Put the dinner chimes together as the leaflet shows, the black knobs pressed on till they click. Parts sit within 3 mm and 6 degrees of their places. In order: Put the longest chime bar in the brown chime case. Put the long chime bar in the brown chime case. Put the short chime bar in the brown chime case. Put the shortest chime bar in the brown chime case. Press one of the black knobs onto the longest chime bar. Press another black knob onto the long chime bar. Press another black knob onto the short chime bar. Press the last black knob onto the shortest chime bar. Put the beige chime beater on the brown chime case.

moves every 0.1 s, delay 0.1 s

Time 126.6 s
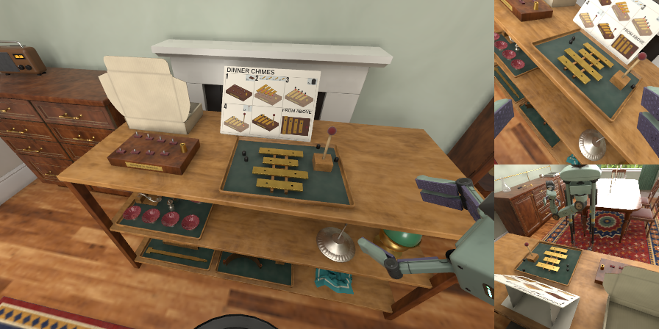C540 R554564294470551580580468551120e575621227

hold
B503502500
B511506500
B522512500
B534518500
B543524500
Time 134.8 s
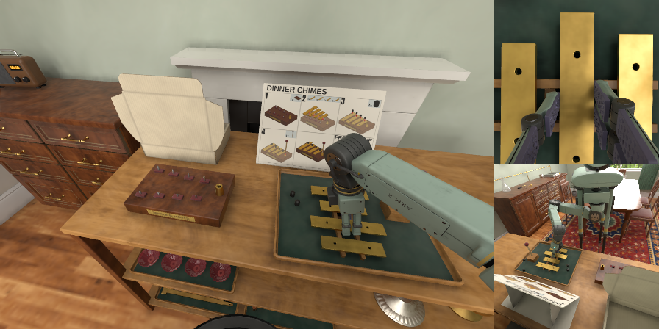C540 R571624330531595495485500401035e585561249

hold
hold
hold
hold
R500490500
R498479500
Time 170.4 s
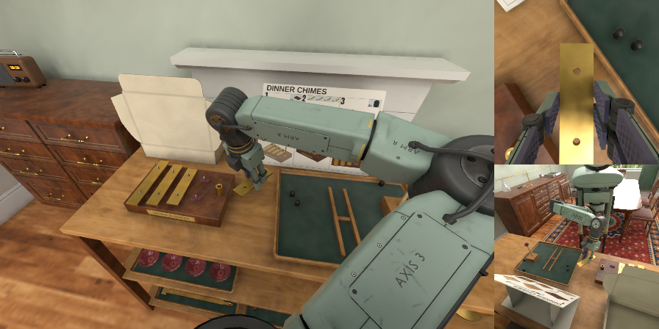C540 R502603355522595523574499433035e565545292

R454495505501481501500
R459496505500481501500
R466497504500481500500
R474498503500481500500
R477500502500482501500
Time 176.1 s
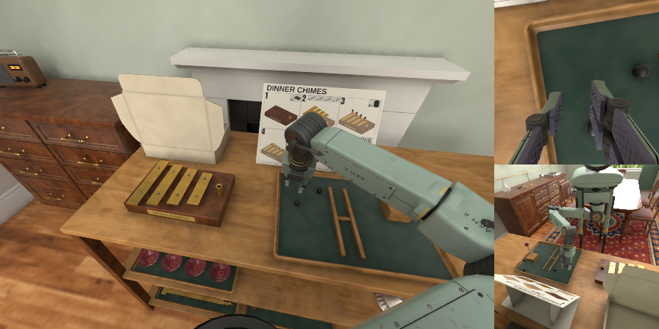C540 R538617362510595530595500468029e582564269

R529492503500498500500
R536492504501497499500
R539495505501497499500
R537499504
R527505503500499500500
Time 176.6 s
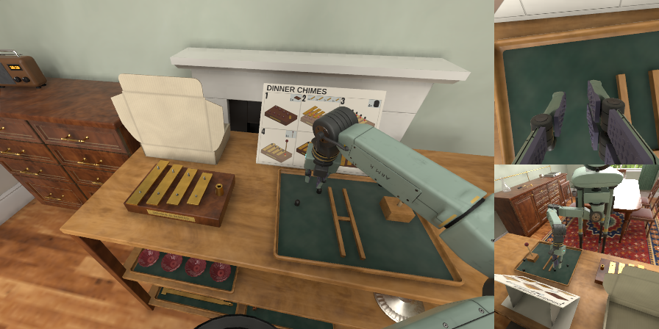C540 R555614364509595531596500472022e584565263

R517509502
R507508501
R502505500
hold
hold
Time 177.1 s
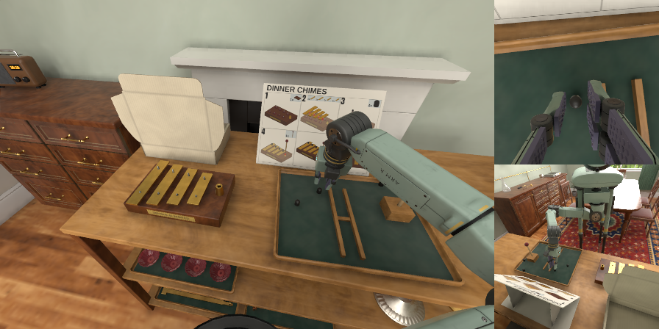C540 R561617365509595531596500472022e585567260

hold
R500508500e501508500
R500517500
R499520500
R499515501
R500508500501500500500
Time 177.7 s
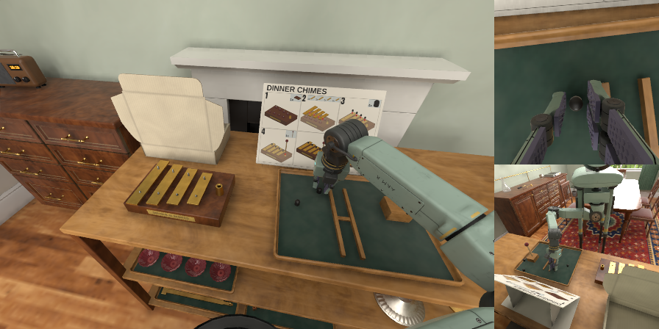C540 R561623365509595531596500472022e585571260

hold
hold
R500500500500500500484
hold
hold
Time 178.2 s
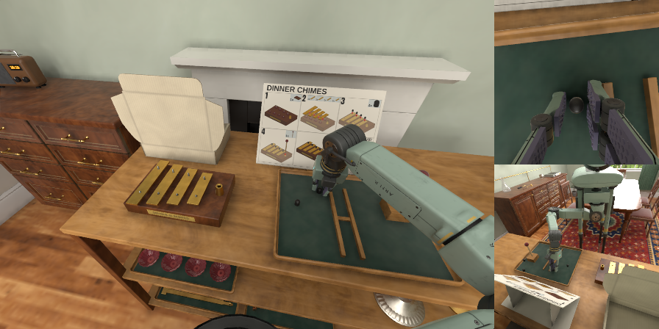C540 R561625365509594532596500472021e586572260

hold
hold
hold
hold
hold
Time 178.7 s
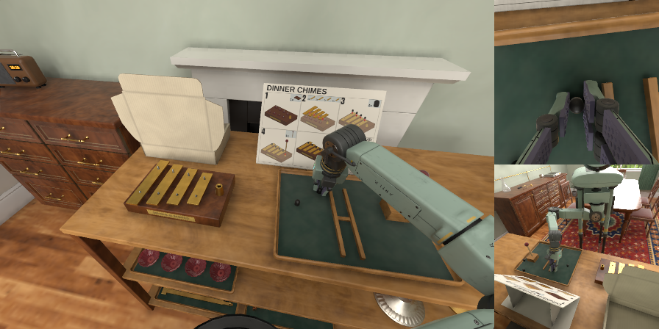C540 R561625365509594532596500472014e585572260

R500489500
R497477501
R486467502
R472466503500499500500
R458472505500496500500
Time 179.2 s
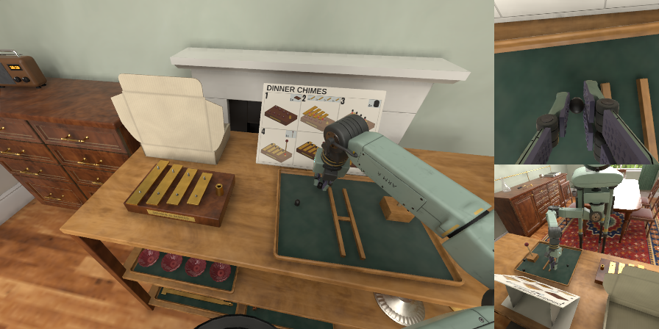C540 R559617365509594532596500472014e585568261

R449481506500493500500
R445490507499492500500
R444494506499493500500
R444494507500494500500
R444495506501494501500
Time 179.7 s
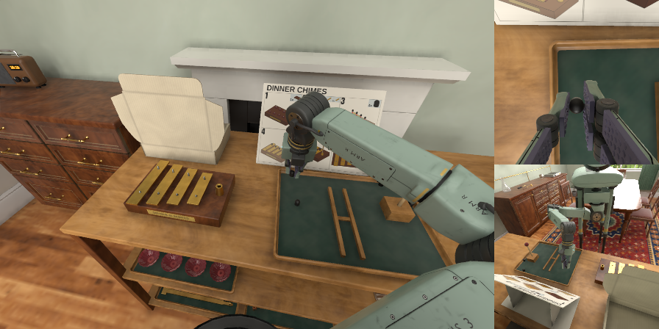C540 R533607368506594532598499482014e580560275

R444495506500493501500
R443495507500493501500
R443495507500494500500
R443495507500494500500
R445495506500494500500
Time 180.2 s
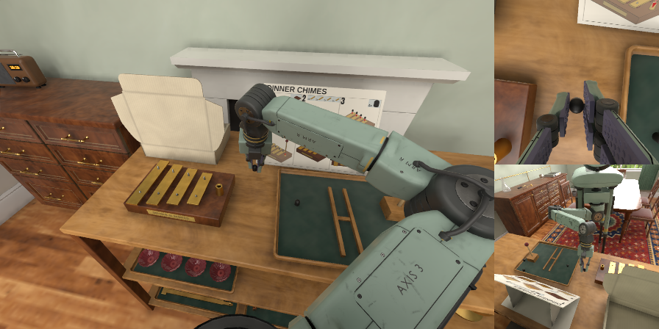C540 R503605372502594533600500494014e569556292

R443495506501493501500
R443495507501493501500e467498533
R444495507500494500500e465499532
R445495506500494500500
R444495506501494501500
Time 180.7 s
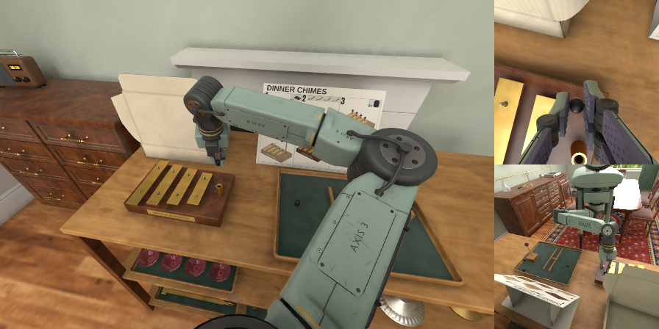C540 R474602376499595533600500505014e552553310

R443495506501494501500
R443495507500493500500
R443496507500492500500
R443497506501491501500
R447503506501493501500
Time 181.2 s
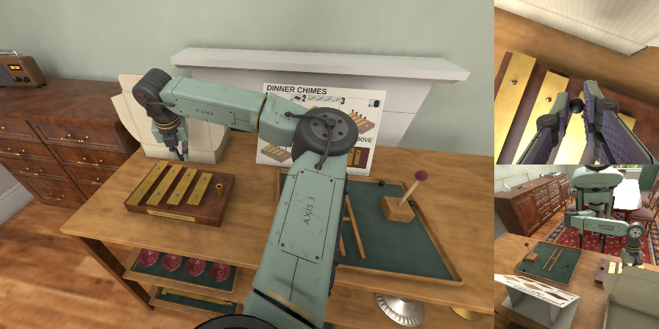C540 R444600379495595532599500517014e530551323

R453509505501496501500
R467515504
R481517502
R493513501
R499507501500499500500
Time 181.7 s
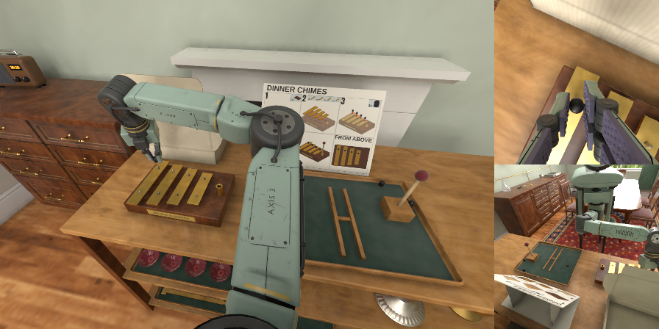C540 R424605381492594532597500523014e513554329

hold
R500500500500500500500
hold
hold
R501502500
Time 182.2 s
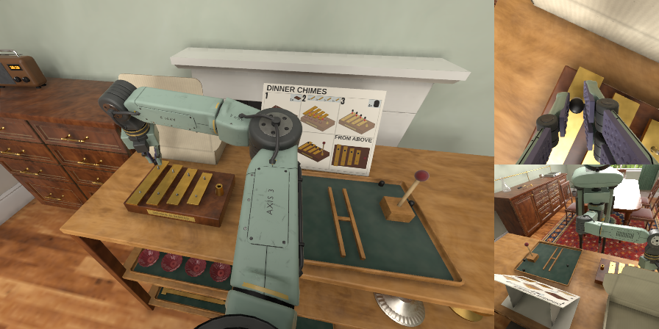C540 R423606382492594532597500524014e512555330

R501505500
R501507500
R501508500
R501508500
R500509500
